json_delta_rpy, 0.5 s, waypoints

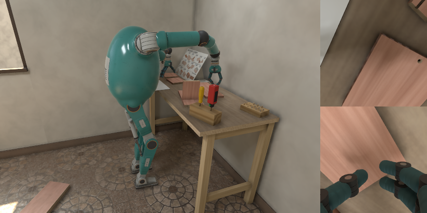R 589 -97 860, 9 -10 -99, 76 -64 13, 13, tips 0 -16 145, 12 15 146, -12 14 146. L 375 382 822, 3 1 -100, 88 47 3, 126, tips 0 96 131, 12 -94 133, -12 -94 134. Base. Camera -294 -1368 1325, 29 87 -41, 95 -32 1

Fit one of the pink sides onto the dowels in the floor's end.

{"right": {"position": {"x": 0.0, "y": -0.1, "z": -0.4}, "thumb": {"thumb_x": 0.0, "thumb_y": 0.0, "thumb_z": -0.1}, "index": {"index_x": 0.0, "index_y": -0.1, "index_z": 0.0}, "middle": {"middle_x": 0.0, "middle_y": -0.5, "middle_z": -0.4}}, "left": {"position": {"x": 46.5, "y": 98.9, "z": 0.8}, "rotation": {"roll": -0.7, "pitch": 0.2, "yaw": 30.6}, "thumb": {"thumb_x": 0.0, "thumb_y": 0.3, "thumb_z": -0.2}, "index": {"index_x": 0.0, "index_y": -0.4, "index_z": -0.3}, "middle": {"middle_x": 0.0, "middle_y": -0.4, "middle_z": -0.3}}}
